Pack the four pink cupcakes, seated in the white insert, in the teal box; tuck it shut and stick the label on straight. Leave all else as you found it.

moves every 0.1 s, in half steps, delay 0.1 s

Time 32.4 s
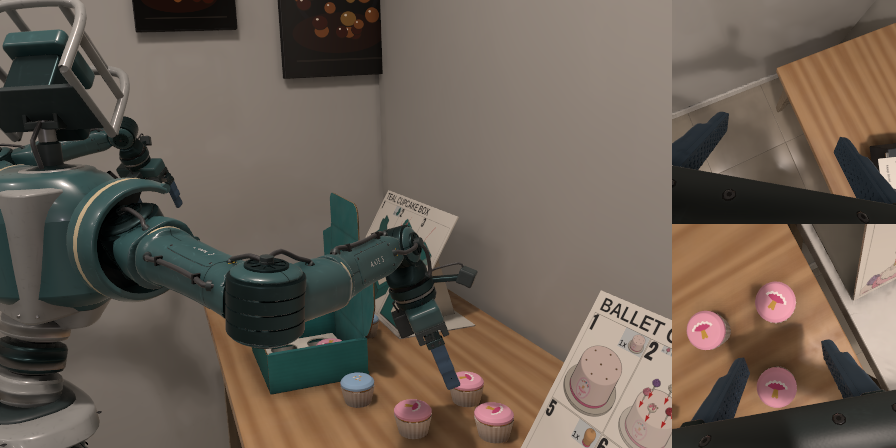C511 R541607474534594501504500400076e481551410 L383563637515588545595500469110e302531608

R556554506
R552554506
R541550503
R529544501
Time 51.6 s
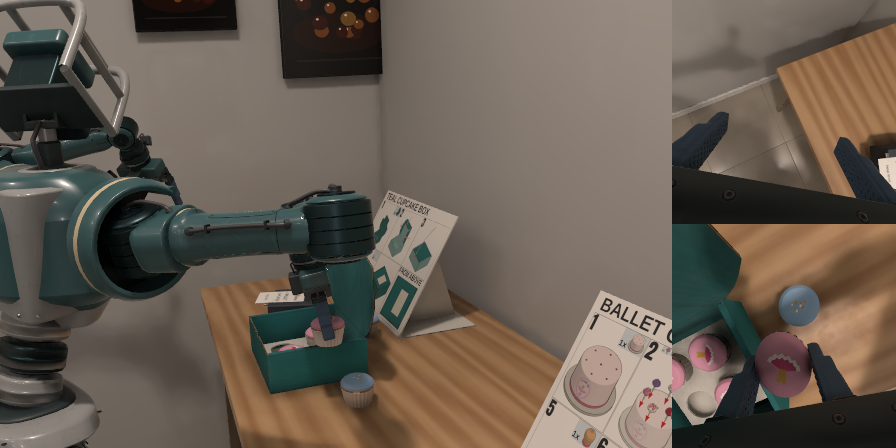C511 R490603516517598501508500400049e501538441 L383563637515588545595500469110e302531608

R434494594502504499500e516478630
R437498595e504484629
R439502596501502502500e492488626
R440504597501502502500e481496622
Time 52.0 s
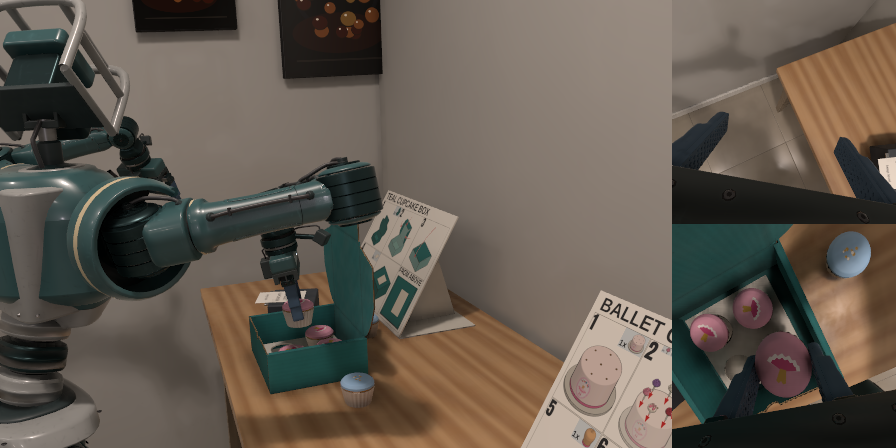C511 R476602537518598501505500400049e505533470 L383563637515588545595500469110e302531608

R445504593500502500500e472498613
R455502573502502499500
R471502550
R486500527
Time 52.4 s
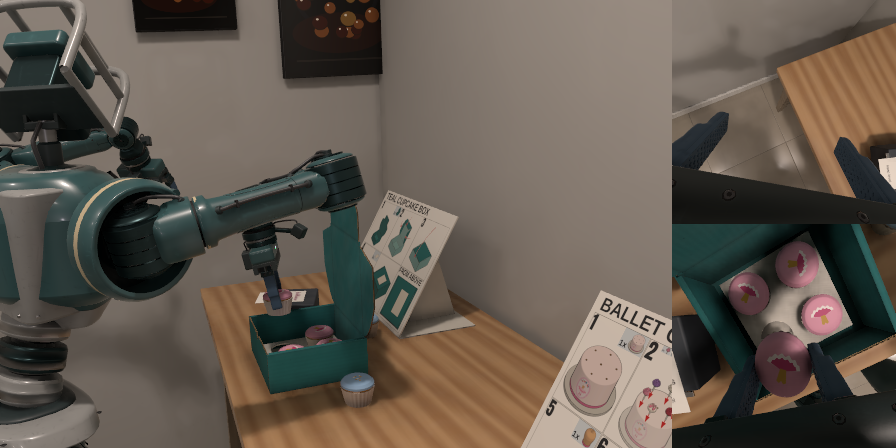C511 R464603554518598500504499400049e500532495 L383563637515588545595500469110e302531608

hold
R500500500
hold
hold
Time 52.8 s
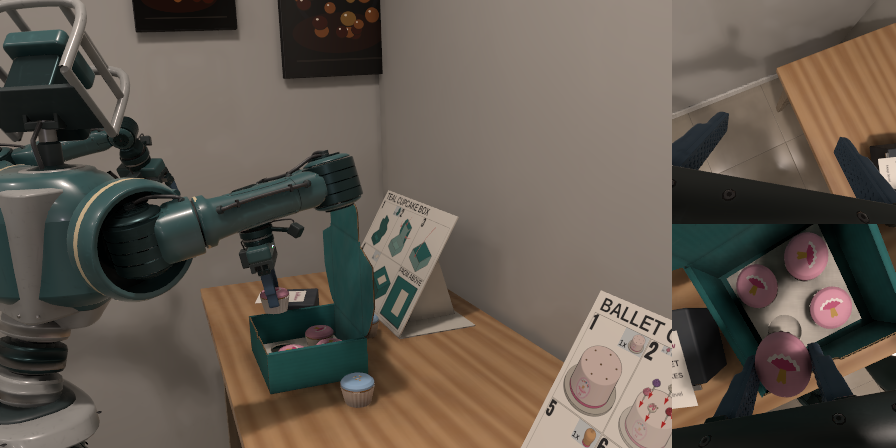C511 R463603557518598501504500400049e498532498 L383563637515588545595500469110e302531608

hold
R507524501
R511550504
R512570506
R511578504e499538512
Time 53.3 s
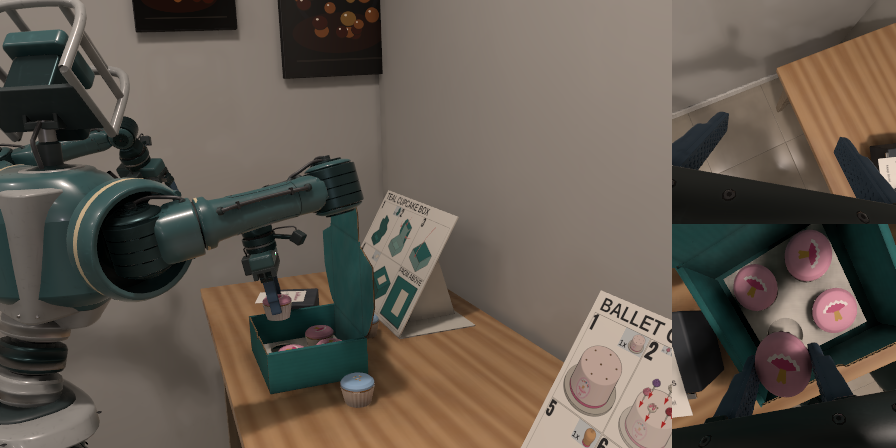C511 R465608557518598501504500400049e499536498 L383563637515588545595500469110e302531608

R507570501e498532510
R503556501e496528511
R500544500
R500536500500500500519
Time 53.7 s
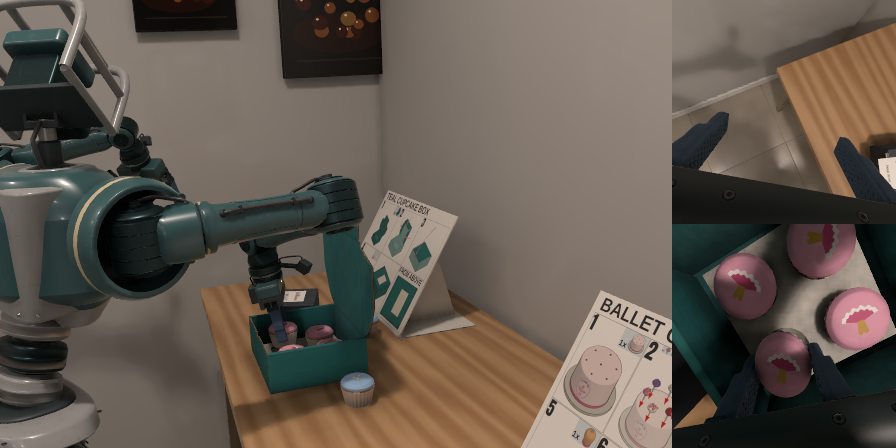C511 R466623558518598501504500400049e498543501 L383563637515588545595500469110e302531608

R500522500
hold
hold
hold
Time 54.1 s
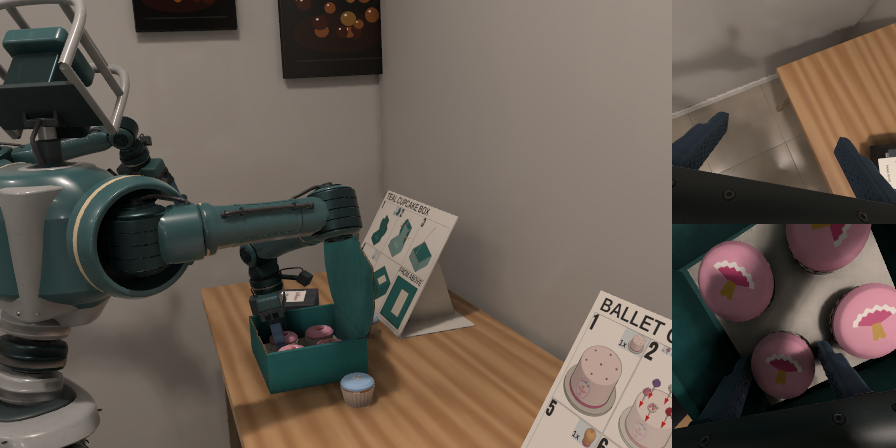C511 R466628558518598501504500400068e498546501 L383563637515588545595500469110e302531608

hold
R500496500
R497476499
R495448498
R495418494
